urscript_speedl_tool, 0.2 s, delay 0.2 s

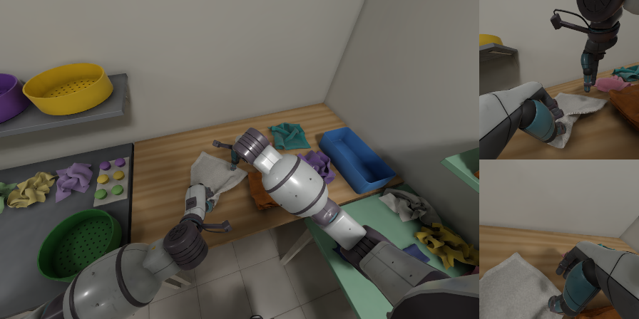R -17 610 485, -25 97 1, 21 5 98, 50, tips 22 23 153, 30 93 155, 6 94 155. L -110 631 315, 19 90 40, 39 31 -87, 0, tips 23 -50 153, 32 -65 155, 5 -60 154. Base. Head -7 51. Camera 695, 0 78 63, 100 0 0

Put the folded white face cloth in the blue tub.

speedl(in_tool([-0.002, 0.002, -0.013, 0.07, -0.11, -0.67]), a=5) # right
rq_move(147) # right
set_thumb([0.000, 0.000, 0.000]) # right
set_index([0.000, 0.000, 0.000]) # right
set_middle([0.000, 0.000, 0.000]) # right
speedl(in_tool([0.000, 0.000, 0.000, 0.00, 0.00, 0.00]), a=5) # left
rq_move(255) # left
set_thumb([0.000, 0.000, 0.000]) # left
set_index([0.000, 0.000, 0.000]) # left
set_middle([0.000, 0.000, 0.000]) # left
set_base([0.000, 0.000, 0.00])
set_head([0.00, 0.00])
